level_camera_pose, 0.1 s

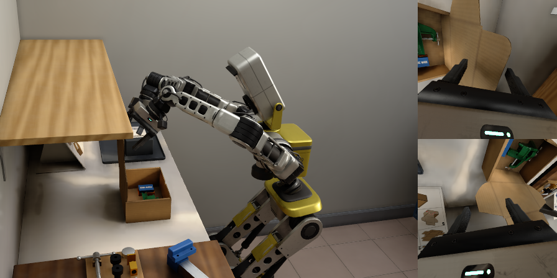R -240 758 1650, -36 76 -53, 71 -15 -69, 78. L -232 695 1438, -69 70 -18, -68 -71 -18, 85. Base. Camera 1779, 3 43 90, 100 -7 0
R440689663464576447571485431078 L442674610431570482432429482085 B500500500

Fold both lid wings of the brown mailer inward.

R436690661466574442580491441078 L436680608433572482431430481063
